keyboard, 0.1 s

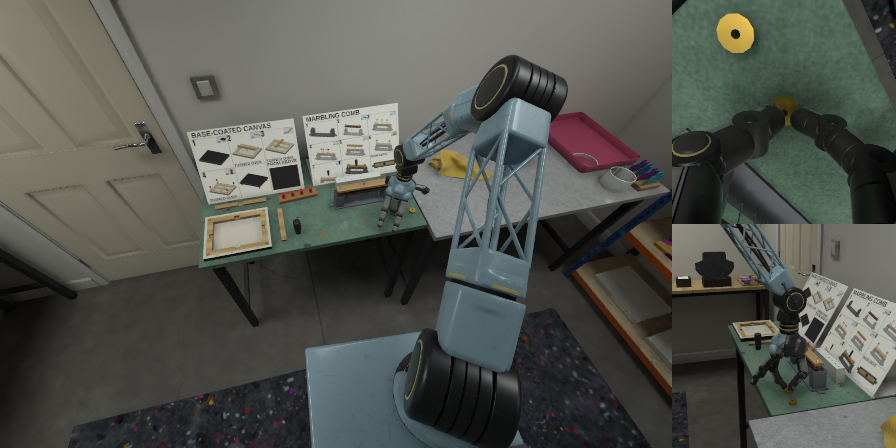R 249 920 782, 0 100 0, -43 0 -90, 4, tips 0 -11 175, 30 109 169, 0 16 178, -30 109 170. Camera 955, 0 80 60, 100 0 0

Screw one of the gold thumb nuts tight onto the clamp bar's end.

> r3 x4 ring 0 -1 0
